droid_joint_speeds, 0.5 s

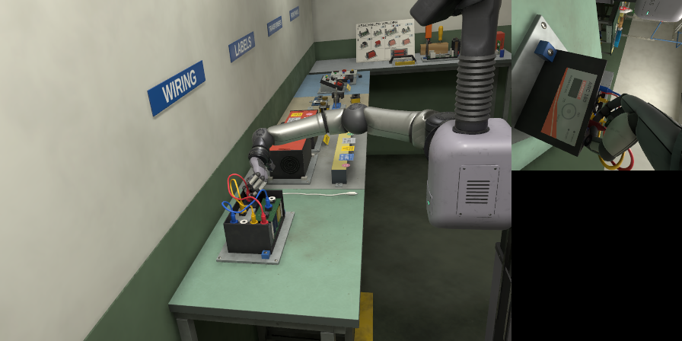R joints 90 44 78 55 -19 -75 -153, 602 -141 951, 53 56 -64, -67 74 9, 1, tips 13 28 91, 15 46 92, 6 38 52, -9 36 47. Torso joints 745. Base. Camera 236 927 1523, 27 -87 -40, -96 -24 -12

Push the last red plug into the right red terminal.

[-0.07, -0.05, 0.02, -0.12, 0.06, -0.04, -0.08, 1.00, 0.000, 0.000, 0.000, 0.000, -0.001, -0.002, 0.000, 0.000, 0.000, 0.000, 0.000, 0.000, 0.000, 0.000, 0.000, 0.000]
